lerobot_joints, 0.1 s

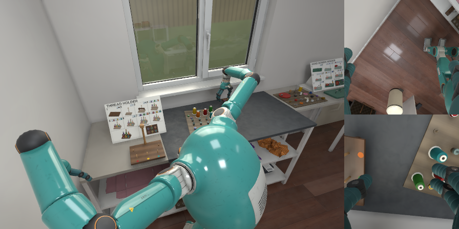R joints 82 127 -88 74 120 -79 -99, 253 -725 181, 1 1 -100, 46 89 1, 81, tips 0 -50 145, 12 49 147, -12 48 147. L joints 68 129 -30 101 -55 105 -79, 315 484 359, 0 0 -100, 0 -100 0, 126, tips 0 75 145, 12 -74 147, -12 -74 147. Torso joints 431. Base. Camera -195 528 892, 52 -65 -56, -80 -60 -6
{"right_j1.pos": 82.2, "right_j2.pos": 126.8, "right_j3.pos": -88.0, "right_j4.pos": 74.4, "right_j5.pos": 120.1, "right_j6.pos": -79.2, "right_j7.pos": -98.7, "right_grip.pos": 64, "right_thumb_x.pos": 0.0, "right_thumb_y.pos": -49.7, "right_thumb_z.pos": 145.4, "right_index_x.pos": 11.5, "right_index_y.pos": 48.8, "right_index_z.pos": 146.7, "right_middle_x.pos": -11.5, "right_middle_y.pos": 48.3, "right_middle_z.pos": 146.8, "left_j1.pos": 68.1, "left_j2.pos": 128.6, "left_j3.pos": -29.5, "left_j4.pos": 100.9, "left_j5.pos": -54.6, "left_j6.pos": 105.3, "left_j7.pos": -79.4, "left_grip.pos": 100, "left_thumb_x.pos": 0.0, "left_thumb_y.pos": 75.1, "left_thumb_z.pos": 145.5, "left_index_x.pos": 11.5, "left_index_y.pos": -74.1, "left_index_z.pos": 146.5, "left_middle_x.pos": -11.5, "left_middle_y.pos": -74.1, "left_middle_z.pos": 146.5, "t1.pos": 430.6, "forward.pos": 0.0, "left.pos": 0.0, "turn_left.pos": 0.0}

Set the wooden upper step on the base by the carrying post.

{"right_j1.pos": 81.1, "right_j2.pos": 121.2, "right_j3.pos": -95.8, "right_j4.pos": 57.9, "right_j5.pos": 126.1, "right_j6.pos": -78.4, "right_j7.pos": -105.3, "right_grip.pos": 65, "right_thumb_x.pos": 0.0, "right_thumb_y.pos": -49.9, "right_thumb_z.pos": 145.3, "right_index_x.pos": 11.5, "right_index_y.pos": 49.1, "right_index_z.pos": 146.7, "right_middle_x.pos": -11.5, "right_middle_y.pos": 48.7, "right_middle_z.pos": 146.8, "left_j1.pos": 68.1, "left_j2.pos": 128.5, "left_j3.pos": -29.4, "left_j4.pos": 100.9, "left_j5.pos": -54.7, "left_j6.pos": 105.4, "left_j7.pos": -79.4, "left_grip.pos": 100, "left_thumb_x.pos": 0.0, "left_thumb_y.pos": 75.1, "left_thumb_z.pos": 145.5, "left_index_x.pos": 11.5, "left_index_y.pos": -74.1, "left_index_z.pos": 146.5, "left_middle_x.pos": -11.5, "left_middle_y.pos": -74.1, "left_middle_z.pos": 146.5, "t1.pos": 430.6, "forward.pos": -0.1, "left.pos": -0.1, "turn_left.pos": 0.0}
